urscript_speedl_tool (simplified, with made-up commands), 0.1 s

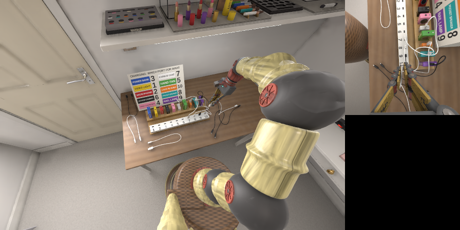R 273 629 465, -23 97 -7, -26 1 96, 7. Base. Camera 827, 0 86 51, 100 0 0

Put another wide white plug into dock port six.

speedl(in_tool([0.245, 0.023, 0.039, -0.01, -0.17, -0.02]), a=5)
rq_move(255)
set_base([0.000, 0.000, 0.00])
